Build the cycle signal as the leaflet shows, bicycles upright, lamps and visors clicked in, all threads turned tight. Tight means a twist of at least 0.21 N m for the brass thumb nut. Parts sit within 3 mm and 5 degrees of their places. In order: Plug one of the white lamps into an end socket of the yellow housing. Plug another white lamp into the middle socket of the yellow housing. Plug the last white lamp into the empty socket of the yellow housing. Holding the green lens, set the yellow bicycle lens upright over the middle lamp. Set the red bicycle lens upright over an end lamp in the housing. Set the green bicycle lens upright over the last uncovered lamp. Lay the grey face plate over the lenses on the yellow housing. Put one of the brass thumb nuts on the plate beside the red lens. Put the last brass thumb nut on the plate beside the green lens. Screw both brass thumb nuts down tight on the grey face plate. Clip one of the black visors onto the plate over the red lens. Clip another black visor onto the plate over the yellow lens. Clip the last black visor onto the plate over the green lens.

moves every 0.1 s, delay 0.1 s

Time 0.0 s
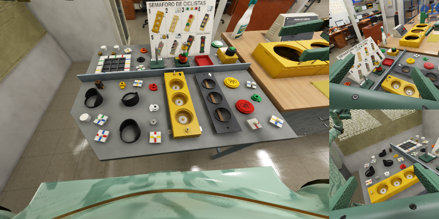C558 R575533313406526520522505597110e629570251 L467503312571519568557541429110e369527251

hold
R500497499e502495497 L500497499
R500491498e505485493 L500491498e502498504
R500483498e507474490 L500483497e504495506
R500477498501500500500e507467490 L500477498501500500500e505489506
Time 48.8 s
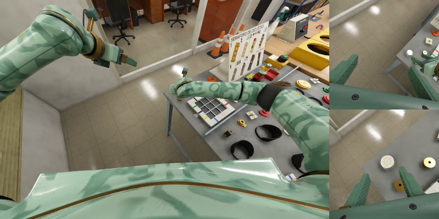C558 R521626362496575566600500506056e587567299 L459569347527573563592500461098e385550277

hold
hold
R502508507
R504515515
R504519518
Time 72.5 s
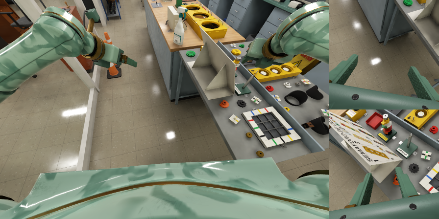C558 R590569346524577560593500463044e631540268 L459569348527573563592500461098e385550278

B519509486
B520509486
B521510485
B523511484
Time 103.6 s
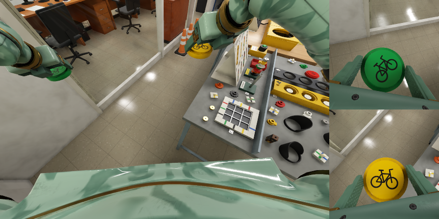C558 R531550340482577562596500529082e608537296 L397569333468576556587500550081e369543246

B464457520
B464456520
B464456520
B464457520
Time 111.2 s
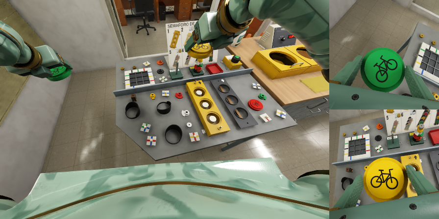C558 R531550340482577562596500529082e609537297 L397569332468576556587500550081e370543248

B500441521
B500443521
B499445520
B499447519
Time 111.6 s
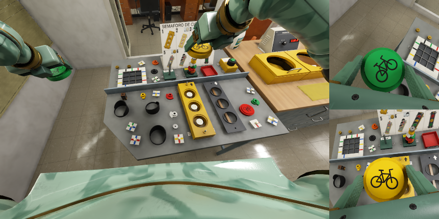C558 R531550340482577562596500529082e608537297 L397569332468576556587500550081e370543248

B500450518
B500453517
B500456516
B499460514
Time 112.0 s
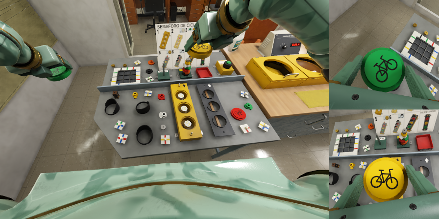C558 R531550340482577562596500529082e608537297 L397569332468576556587500550081e369543248

B499464513
B499468511
B500471510
B500475509
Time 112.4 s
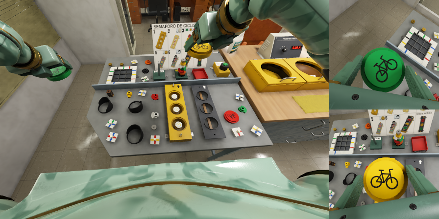C558 R531550340482577562596500529082e607537297 L397569333468576556587500550081e368543249

B500480508
B500485506
B500489504
B500493502
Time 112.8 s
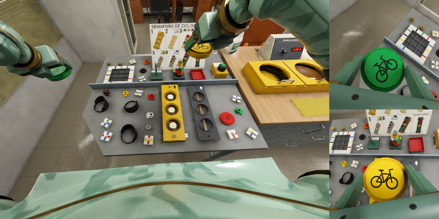C558 R531550340482577562596500529082e606537297 L397569332468576556587500550081e367543249

hold
hold
hold
R499510498
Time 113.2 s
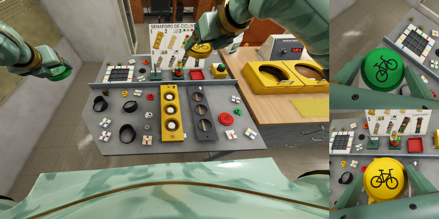C558 R531550340482577562596500529082e606537296 L397569332468576556587500550081e367543249

R499523496
R499536495
R497543495
R496547494
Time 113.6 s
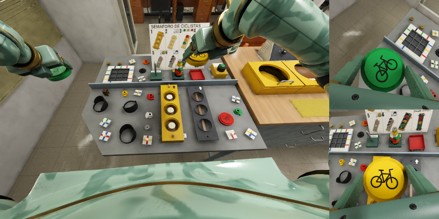C558 R530561339482577562596500529082e607546295 L397569332468576556587500550081e367543249

R497549493
R497549493500499501500
R497549493
R497549493
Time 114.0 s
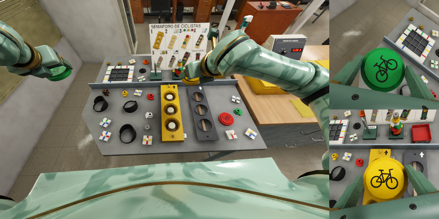C558 R529582336481577561596500529082e608559290 L397569332468577556587500550081e367543249

R496549493
R496549493
R497549494
R497546494
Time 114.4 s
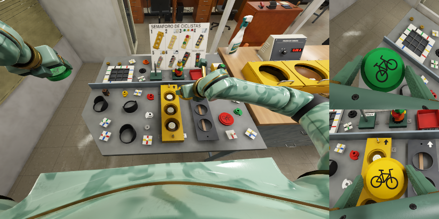C558 R527604334481577561596500529082e608571285 L397569332468576556587500550081e367543249

R497543494
R498534495
R498524496
R499512498
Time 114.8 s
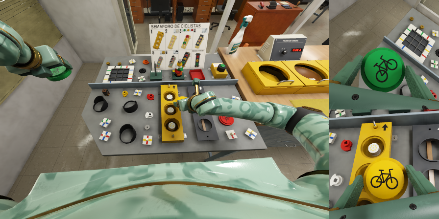C558 R526621332481577562596499530082e606577281 L397569332468576556587500550081e367543249

hold
hold
hold
R489505501
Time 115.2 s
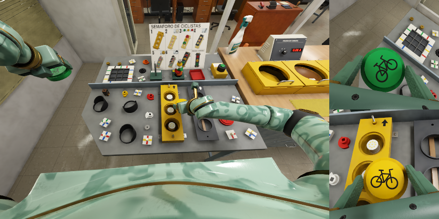C558 R526623331481577561596499530082e606578280 L397569332468576556587500550081e367543249

R477511502
R470516503
R470516504501501499500
R477516503
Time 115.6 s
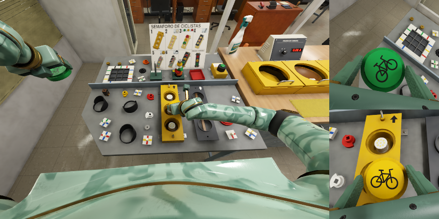C558 R515629333482577562596499529082e595584284 L397569332468576556587500550081e367543249

R485514501
R493508500
hold
hold
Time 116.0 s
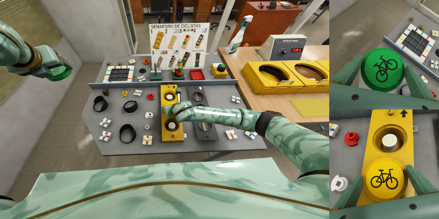C558 R511633333483576562596498529082e591586284 L397569332468576556587500550081e367543249

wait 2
R500501500
R500502501
R500505500
R500507500
hold
